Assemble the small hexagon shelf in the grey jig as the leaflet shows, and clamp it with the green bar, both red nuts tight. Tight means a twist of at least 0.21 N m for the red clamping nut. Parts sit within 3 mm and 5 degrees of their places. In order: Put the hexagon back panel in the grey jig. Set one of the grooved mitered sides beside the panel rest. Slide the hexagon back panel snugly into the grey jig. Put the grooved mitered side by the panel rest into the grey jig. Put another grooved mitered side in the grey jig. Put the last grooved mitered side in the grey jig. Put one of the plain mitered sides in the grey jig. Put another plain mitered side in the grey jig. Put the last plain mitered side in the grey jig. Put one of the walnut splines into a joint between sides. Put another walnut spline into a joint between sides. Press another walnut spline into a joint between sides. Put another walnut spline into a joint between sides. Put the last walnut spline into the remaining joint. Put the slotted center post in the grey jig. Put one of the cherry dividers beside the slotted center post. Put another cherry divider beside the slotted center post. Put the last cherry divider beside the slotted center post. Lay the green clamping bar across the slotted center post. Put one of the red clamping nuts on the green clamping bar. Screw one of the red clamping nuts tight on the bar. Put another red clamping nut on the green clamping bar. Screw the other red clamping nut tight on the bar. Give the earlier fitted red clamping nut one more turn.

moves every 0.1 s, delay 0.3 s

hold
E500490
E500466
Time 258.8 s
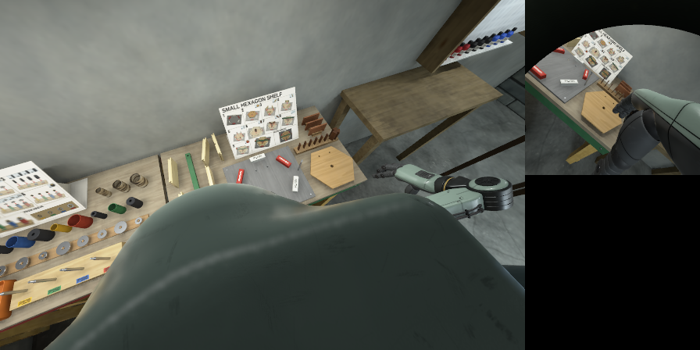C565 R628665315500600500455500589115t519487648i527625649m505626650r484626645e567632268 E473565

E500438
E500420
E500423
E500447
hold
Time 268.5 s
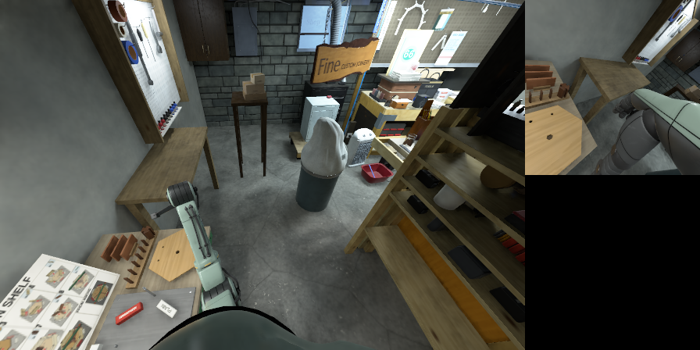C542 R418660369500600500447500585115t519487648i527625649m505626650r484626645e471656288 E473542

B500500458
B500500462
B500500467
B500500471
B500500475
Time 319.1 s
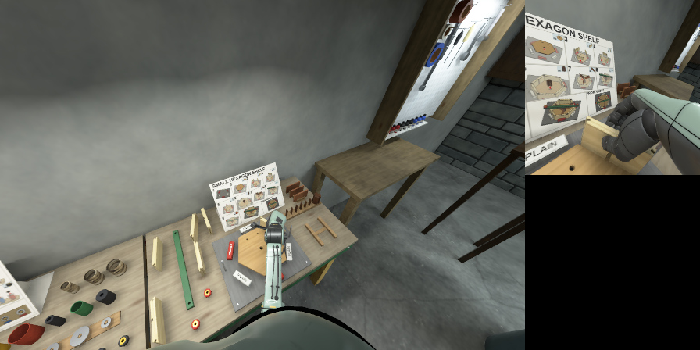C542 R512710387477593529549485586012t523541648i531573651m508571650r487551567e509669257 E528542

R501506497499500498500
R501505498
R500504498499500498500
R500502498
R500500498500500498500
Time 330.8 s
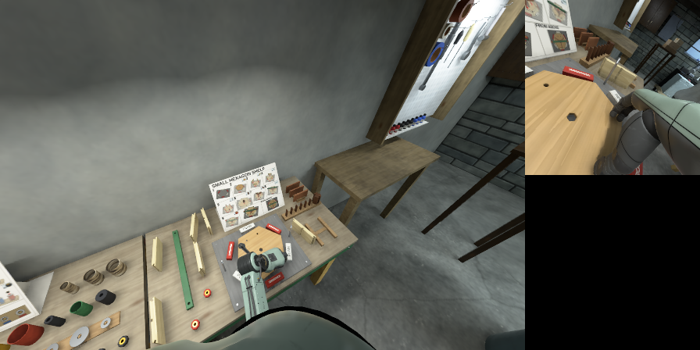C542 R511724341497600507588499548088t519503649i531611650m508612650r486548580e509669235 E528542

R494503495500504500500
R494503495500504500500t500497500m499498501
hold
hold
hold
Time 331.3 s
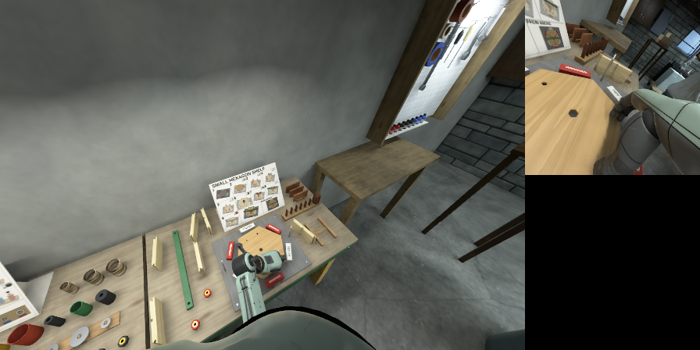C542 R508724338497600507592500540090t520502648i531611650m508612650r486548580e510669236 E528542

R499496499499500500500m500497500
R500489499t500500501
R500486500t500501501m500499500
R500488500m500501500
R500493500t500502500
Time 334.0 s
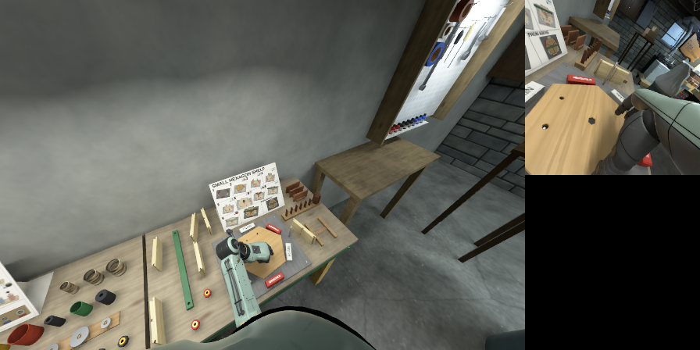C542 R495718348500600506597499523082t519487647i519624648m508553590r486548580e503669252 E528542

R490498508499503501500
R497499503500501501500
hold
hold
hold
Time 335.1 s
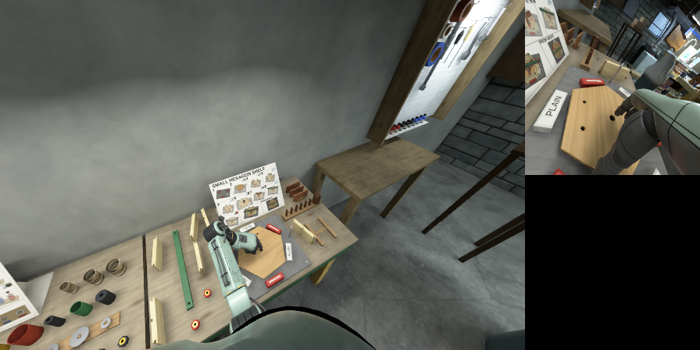C542 R483719357500600505600499509078t520490648i519622649m508553590r486548580e493665271 E528542

R500505500
R500503500
hold
hold
R501502500499500501500t500501500i500497500
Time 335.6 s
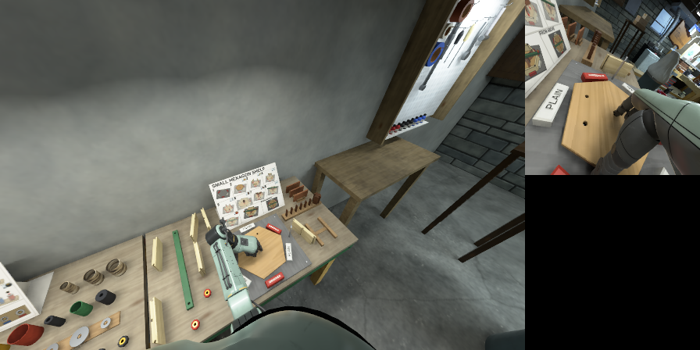C542 R484724357499600506599500510078t520490648i519622649m508553590r486548580e494665270 E528542

Rt500505500i500494501
Rt500505500i500493501
R500502500t500501500i500495501
Rt500504501i501491502m500500499r500500499
Rt500506502i501490503m500499496r500500496
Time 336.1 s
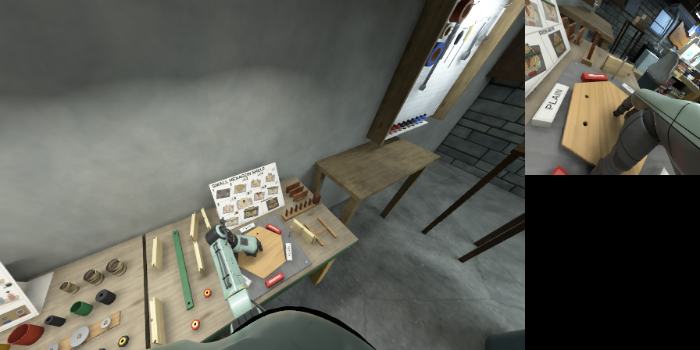C542 R484724357499600506599500510075t520493648i519622649m508553590r486548580e493665270 E528542

R499502500t500507502i501489503
Rm500500496r500500496
Rt500504500i500493501m500500496r500500497
Rr500501497
Rm500500497
Rr500501498
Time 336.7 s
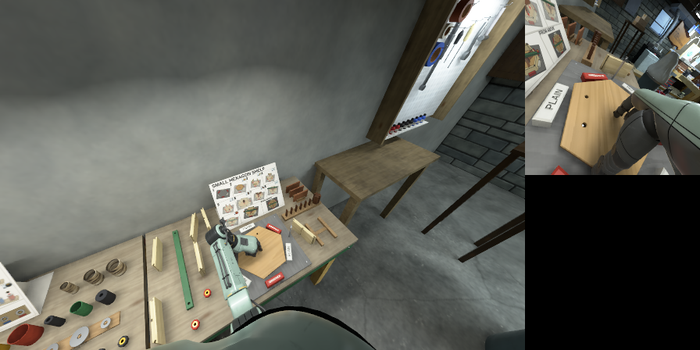C542 R484724357499600505599500510068t520498650i520617651m508552585r486549575e493665270 E528542

hold
hold
R498502500500502501500
R497502500500503501500
R497502499500503500500
R497502499500504500500
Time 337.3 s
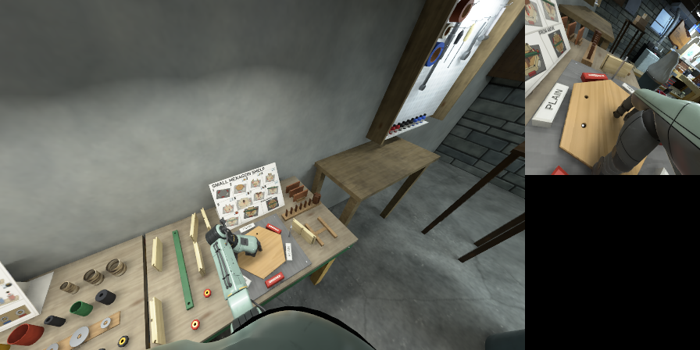C542 R484724357499600506600501510066t520499650i520616650m508553581r486550572e493665270 E528542

R497502499499504501500
R497502499499504501500
R497502499500504500500
R497502499500504500500
R497502500499504501500
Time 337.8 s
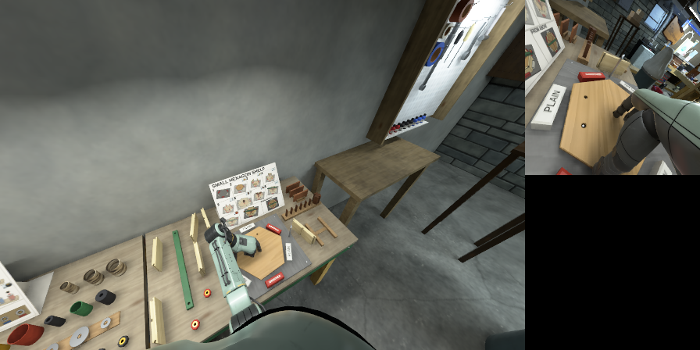C542 R483724357499600506600501503066t519500650i520616650m508553581r486550572e492664272 E528542

R498502500499504501500i499493501
R499500500t500502500i500496500m500500499
Rt500504500i500495500m500501498r500501499
Rt500496499i500506499m499500508r500499507
Ri500509498r500499507
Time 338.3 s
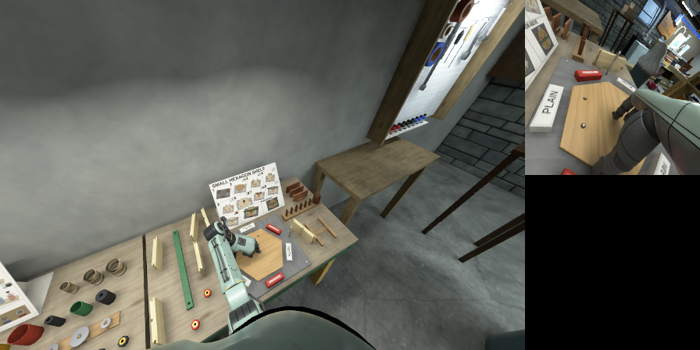C542 R482725357499600505600501496061t520501650i519610651m508553581r486550572e491663274 E528542

Rm500500508
Ri500502499r500500503
R500494500
R500485500
R500481500
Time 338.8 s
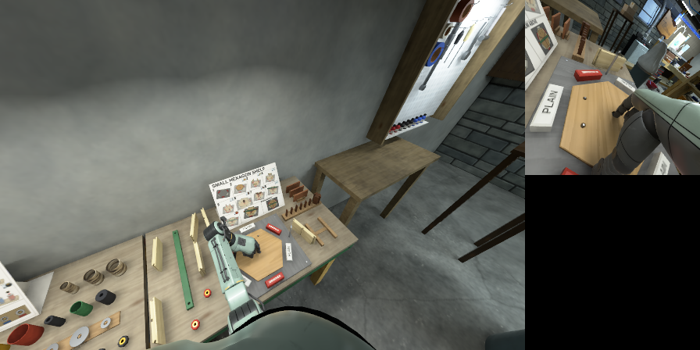C542 R482725357499600505600501496069t519497649i520617649m508553589r486549579e491663275 E528542

R500483500
R500489500
R500496500
hold
hold
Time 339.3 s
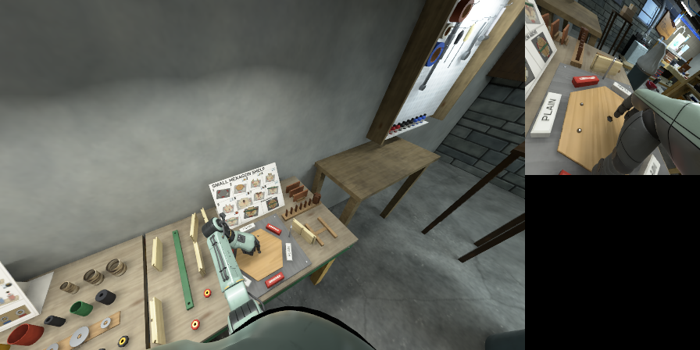C542 R481717357499600506600501496068t520497649i520616649m508553589r486549580e491663275 E528542

hold
Rt500498500i502501501m499500507
Rt500495500i506502502m498505529
Rt500493500i507504501m498533553
Rt500493499i507507499m501561550
Rt500495499m502558530
Ri504504499m501535508
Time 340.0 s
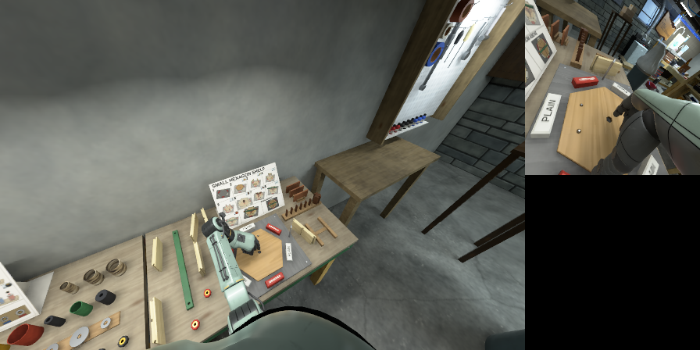C542 R481716357499600505600501496074t519493649i524619651m506553608r486549580e491663275 E528542

Rm501519500
Rm500512500
Rt500505501i500499500m500499499
R503499501500499500500t500509501i500496501m500490500
R507497502500498500500t500511501i500493501m500488500
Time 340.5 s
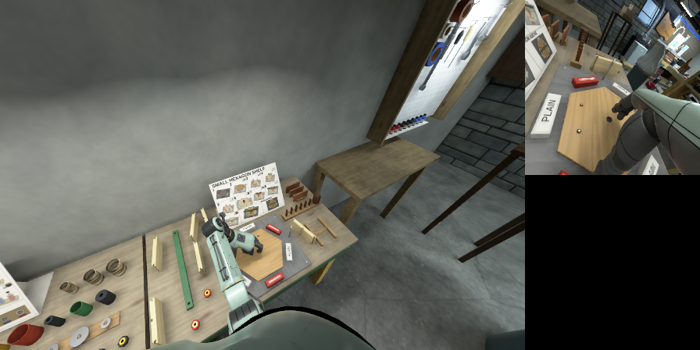C542 R481716357499600505600501496115t519487647i531625649m508620650r486549580e491663275 E528542

R518492506500495500500t500511500i500491500m500490500
R530486510499492500500t500511500i500489500m500491500
R541479514499489500500t500511500i500490500m500490500
R547473517500487499500t500511500i500490500m500489500
R550470517500486499500t500511500i500490500m500489500
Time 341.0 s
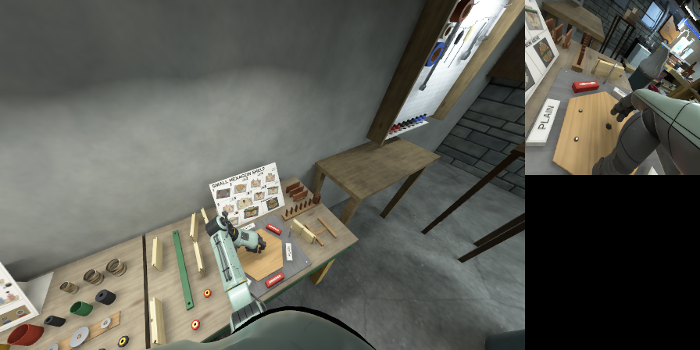C542 R487714359499600505600501502093t520501649i531615650m508609650r486549580e493664274 E528542

R550468517499485499500t500511500i500489500m500489500
R550470518499485499500t500510500i500489500m500489500
R550473519500486499500t500509500i500489500m500489500
R550479518500486498500t500509500i500489500m500495500
R550487518500486498500t500508500i500489500m500496500
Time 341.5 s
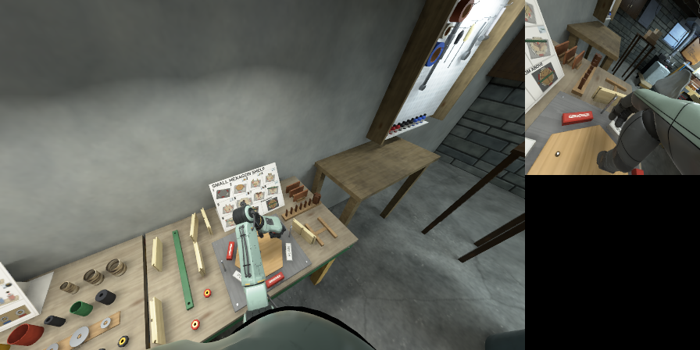C542 R514698368498600502596502528059t520517649i531599650m508593650r486549580e501665273 E528542

R551496518500486499500t500501500i500498500m500498500r500500499
R550503518500486499500i500499500m500499500r500499500
R546515516500487499500t500501500i500498500m500499500
R540526514501489499500
R528531510501492499500t500501500i500498500
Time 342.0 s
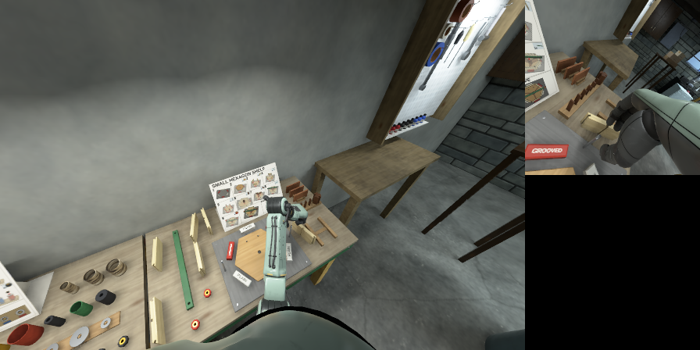C542 R542691378499600500585501553039t520527649i531586650m508584650r486549580e510664278 E528542

R515532506501495499500t500503500i500497500m500498500
R505524503m500499500
R500514500t500506499i500496499m500498499r500501498
Rt500502500i500499500m500499500r500501500
R499502500t500502500i500498500m500499500
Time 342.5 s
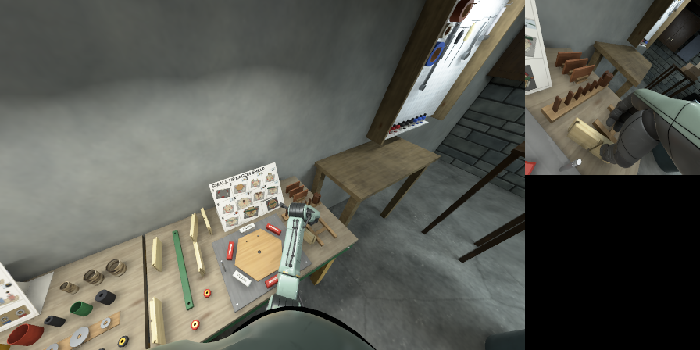C542 R558706383500600499575501566033t520529649i531582650m508582650r486548580e517663279 E528542

Rt500499500i500501500m500501500r500500501
Rm500500501
hold
Rm500499500
hold
R501506500
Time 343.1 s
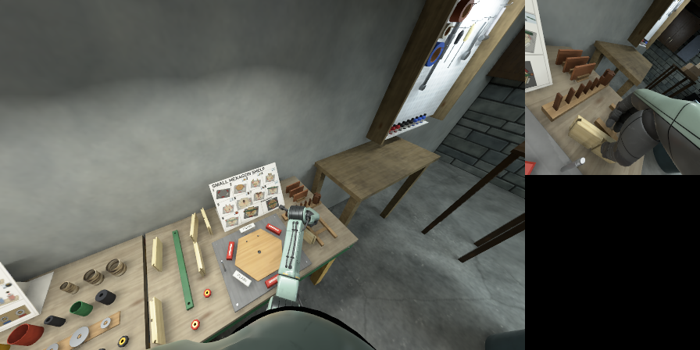C542 R558707383500600500575500566031t520531648i531581650m508582650r486549580e516663278 E528542

R502515501m500499500
R501518501t500504500i500496500m500496500
R500516500t500507500i500493500m500492500
R500510499t500510500i500490500m500490500
Rt500509500i500495500m500495500
R500501500t500503500i500495500m500495500
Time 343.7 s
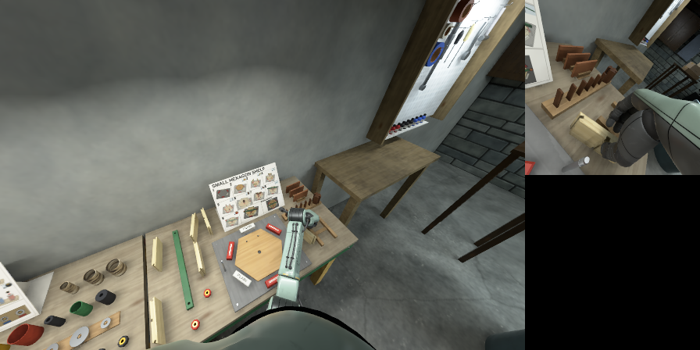C542 R558713384500600500575500566027t520533648i531579650m508578650r486549580e516663278 E528542

R500501500i500499500m500498499
Rt501512496i499493498m499492497r500500497
Rt502523492i498490496m499489495r500500496
Rt503527490i498488495m499487494
R500498500t503527490i498487496m499486494r500500497
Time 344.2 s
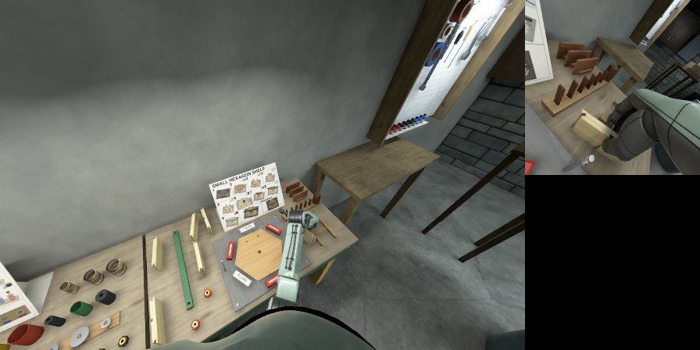C542 R559715384500600500575500566014t520538649i531572650m508572650r486549580e516663278 E528542

R500494500i498487495r500500497
R500484500r500500497
R500474500i498487495r500501497
R500465500r500501497
R500459500
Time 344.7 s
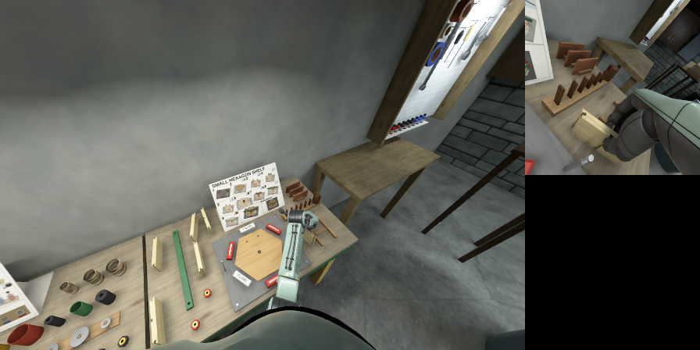C542 R559714383500600500575500566011t520540648i530571650m508571650r486549575e516663277 E528542

R496456501500499500500t503526490i498488496r500501497
R489457501500497500500
R477459501499495501500
R464460501499493501500t502525491r500501498
R454468502500491500500
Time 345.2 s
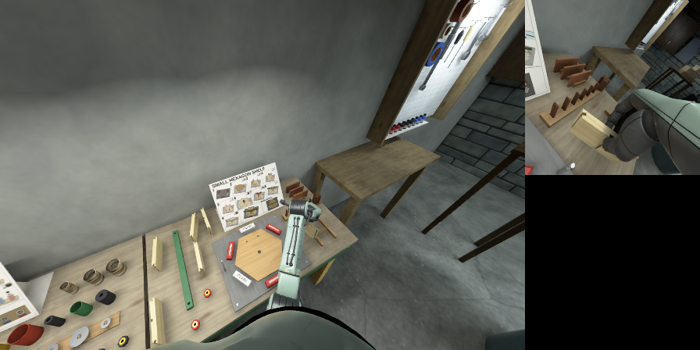C542 R558695384500600501575499566011t520540648i531570650m507570650r486550570e517662280 E528542

R449479501499490500500
R448492501499490500500t502523491m500488494
R448504502500490501500t502523492i498488496
R455518501500491501500i498489496
R464529501499493501500
